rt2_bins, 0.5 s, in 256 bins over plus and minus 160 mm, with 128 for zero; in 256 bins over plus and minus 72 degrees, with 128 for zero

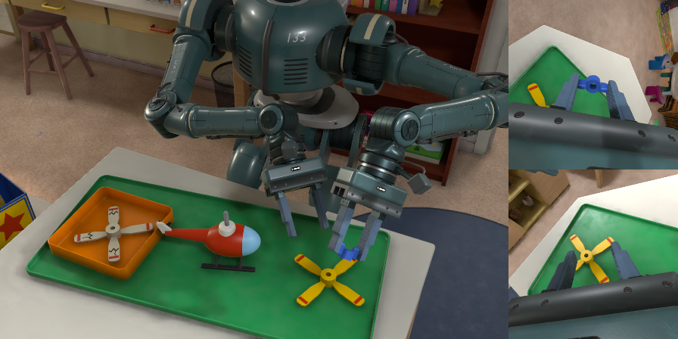R 497 241 126, 56 53 -63, 69 -73 0, 53. L 577 339 191, 70 -8 -71, 46 -70 54, 42. Base. Camera 1170 477 848, -69 -35 -64, -43 90 -3

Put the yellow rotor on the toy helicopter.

0 123 153 87 129 127 133 132 128 128 128 128 128 128 165 128 128 128
